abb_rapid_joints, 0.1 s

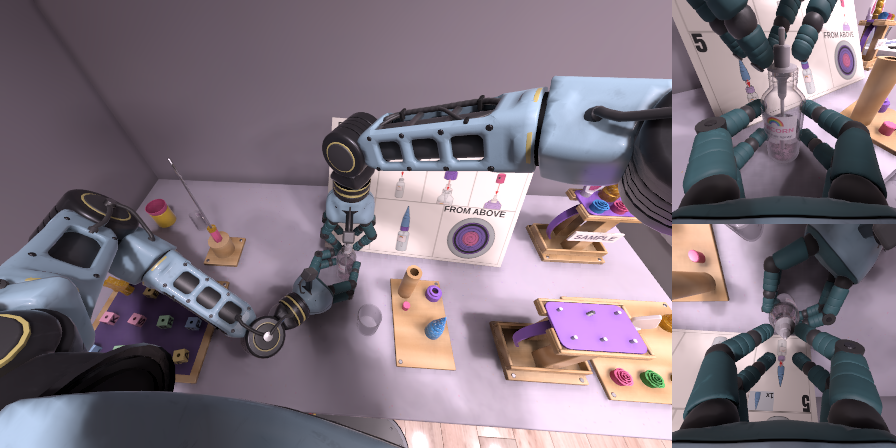R joints 116 -8 -121 80 125 -64 -31, 427 90 121, 0 0 -100, -23 97 0, 20, tips 19 -18 130, 19 19 131, -19 17 131, -19 -17 131. L joints 64 50 -130 126 -57 -72 -151, 406 86 47, 89 -44 -15, -44 -90 0, 33, tips 19 24 131, 19 -26 131, -19 -26 131, -19 25 131. Torso joints 626. Base. Head 17 52. Camera 125 24 559, 59 18 -79, 29 -96 0
T_ROB_R: MoveAbsJ [116.2,-8.3,-121.2,79.8,125.2,-64.0,-31.0], vmax, fine, tool0;
T_ROB_R: g_MoveTo 20.4;
T_ROB_R: Set_thumb [18.6,-18.0,130.5];
T_ROB_R: Set_index [18.6,18.6,131.1];
T_ROB_R: Set_middle [-18.6,17.3,130.5];
T_ROB_R: Set_ring [-18.6,-17.5,130.8];
T_ROB_L: MoveAbsJ [64.3,49.7,-130.2,126.4,-57.4,-71.8,-151.1], vmax, fine, tool0;
T_ROB_L: g_MoveTo 33.1;
T_ROB_L: Set_thumb [18.8,23.7,130.5];
T_ROB_L: Set_index [18.6,-25.6,131.0];
T_ROB_L: Set_middle [-18.6,-26.3,130.9];
T_ROB_L: Set_ring [-18.6,25.2,130.6];
Set_torso [626.2];
Set_base [0.0,0.0,0.0];
Set_head [16.9,51.9];

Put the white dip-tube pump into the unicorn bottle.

T_ROB_R: MoveAbsJ [117.9,-7.2,-119.6,80.0,126.1,-66.2,-31.2], vmax, fine, tool0;
T_ROB_R: g_MoveTo 22.7;
T_ROB_R: Set_thumb [18.6,-21.5,130.5];
T_ROB_R: Set_index [18.6,21.5,131.1];
T_ROB_R: Set_middle [-18.6,21.4,130.6];
T_ROB_R: Set_ring [-18.6,-21.1,130.8];
T_ROB_L: MoveAbsJ [64.3,49.6,-130.2,126.3,-57.1,-71.7,-151.0], vmax, fine, tool0;
T_ROB_L: g_MoveTo 18.3;
T_ROB_L: Set_thumb [18.6,3.0,122.7];
T_ROB_L: Set_index [18.6,6.8,116.6];
T_ROB_L: Set_middle [-18.6,6.3,116.8];
T_ROB_L: Set_ring [-18.6,-6.5,116.9];
Set_base [0.0,-0.1,0.0];
